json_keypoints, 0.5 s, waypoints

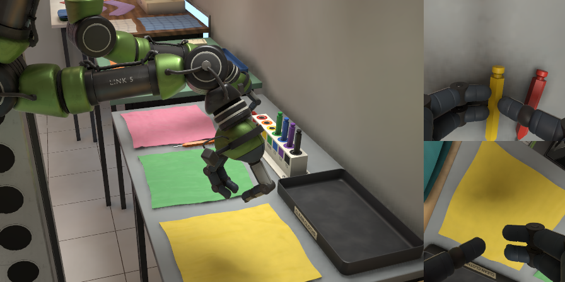R 293 -307 147, 1 0 -100, -59 81 0, 17, tips 0 -18 129, 12 17 131, -12 17 131. L 518 300 6, 19 1 -98, 98 4 19, 7, tips 0 12 129, 12 -12 130, -12 -12 130. Base. Camera 48 -990 634, 25 85 -46, 96 -28 0
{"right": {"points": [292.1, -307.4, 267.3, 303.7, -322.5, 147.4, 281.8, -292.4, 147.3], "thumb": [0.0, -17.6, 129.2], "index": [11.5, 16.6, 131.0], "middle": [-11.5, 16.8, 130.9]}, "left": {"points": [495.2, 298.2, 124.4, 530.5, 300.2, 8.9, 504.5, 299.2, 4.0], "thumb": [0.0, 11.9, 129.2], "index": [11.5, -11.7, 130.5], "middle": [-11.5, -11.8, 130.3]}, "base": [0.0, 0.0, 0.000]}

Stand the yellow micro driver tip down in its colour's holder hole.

{"right": {"points": [292.0, -307.4, 267.4, 303.6, -322.6, 147.4, 281.6, -292.4, 147.3], "thumb": [0.0, -17.7, 129.1], "index": [11.5, 16.7, 131.0], "middle": [-11.5, 16.9, 130.8]}, "left": {"points": [467.2, 249.8, 243.0, 523.0, 260.4, 136.8, 506.5, 270.1, 131.0], "thumb": [0.0, 7.5, 127.2], "index": [11.5, -7.7, 128.3], "middle": [-11.5, -7.7, 128.2]}, "base": [0.0, 0.1, 0.000]}
